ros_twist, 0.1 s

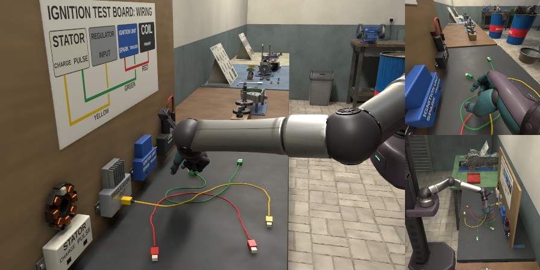R 662 19 83, 53 -25 -81, -43 -90 0, 16, tips 14 26 125, 15 69 125, 6 44 74, -10 40 66, -22 39 59. Base. Camera 384 954 515, 21 -92 -32, -98 -22 0

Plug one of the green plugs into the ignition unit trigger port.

twist: {linear: {x: -0.055, y: -0.232, z: -0.054}, angular: {x: 0.00, y: 0.06, z: -0.46}}
gripper: {position: 0.015}
thumb: {thumb_x: 0.000, thumb_y: 0.000, thumb_z: 0.000}
index: {index_x: 0.000, index_y: 0.000, index_z: 0.000}
middle: {middle_x: 0.000, middle_y: 0.000, middle_z: 0.000}
ring: {ring_x: 0.000, ring_y: 0.000, ring_z: 0.000}
little: {little_x: 0.000, little_y: 0.000, little_z: 0.000}
cmd_vel: {linear: {x: 0.000, y: 0.000}, angular: {z: 0.00}}
